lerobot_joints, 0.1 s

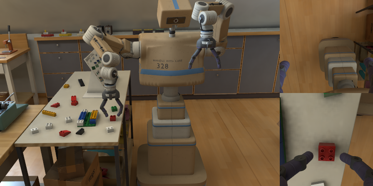R joints -48 141 36 105 -56 21 55, 402 -356 36, 0 1 -100, -7 100 1, 46, tips 0 -31 146, 0 31 147. L joints 155 -1 -128 77 -73 67 -114, 389 129 292, 0 0 -100, 0 -100 0, 126, tips 0 75 146, 0 -74 147. Torso joints 374. Base. Camera 1656 -171 666, -93 -2 -38, -1 100 -3
{"right_j1.pos": -48.4, "right_j2.pos": 141.3, "right_j3.pos": 35.9, "right_j4.pos": 105.1, "right_j5.pos": -55.5, "right_j6.pos": 20.8, "right_j7.pos": 54.6, "right_grip.pos": 36, "right_thumb_x.pos": 0.0, "right_thumb_y.pos": -31.2, "right_thumb_z.pos": 145.8, "right_index_x.pos": 0.0, "right_index_y.pos": 31.4, "right_index_z.pos": 146.6, "left_j1.pos": 154.9, "left_j2.pos": -1.2, "left_j3.pos": -128.3, "left_j4.pos": 77.2, "left_j5.pos": -73.1, "left_j6.pos": 67.2, "left_j7.pos": -113.6, "left_grip.pos": 100, "left_thumb_x.pos": 0.0, "left_thumb_y.pos": 74.6, "left_thumb_z.pos": 146.0, "left_index_x.pos": 0.0, "left_index_y.pos": -74.0, "left_index_z.pos": 146.6, "t1.pos": 373.8, "forward.pos": 0.0, "left.pos": 0.0, "turn_left.pos": 0.0}

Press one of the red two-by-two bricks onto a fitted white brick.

{"right_j1.pos": -50.1, "right_j2.pos": 141.2, "right_j3.pos": 35.7, "right_j4.pos": 105.2, "right_j5.pos": -54.3, "right_j6.pos": 19.2, "right_j7.pos": 54.9, "right_grip.pos": 29, "right_thumb_x.pos": 0.0, "right_thumb_y.pos": -26.1, "right_thumb_z.pos": 145.8, "right_index_x.pos": 0.0, "right_index_y.pos": 26.5, "right_index_z.pos": 146.6, "left_j1.pos": 154.9, "left_j2.pos": -1.1, "left_j3.pos": -128.2, "left_j4.pos": 77.2, "left_j5.pos": -73.1, "left_j6.pos": 67.2, "left_j7.pos": -113.5, "left_grip.pos": 100, "left_thumb_x.pos": 0.0, "left_thumb_y.pos": 74.6, "left_thumb_z.pos": 146.0, "left_index_x.pos": 0.0, "left_index_y.pos": -74.0, "left_index_z.pos": 146.6, "t1.pos": 373.8, "forward.pos": -0.1, "left.pos": -0.2, "turn_left.pos": 0.0}
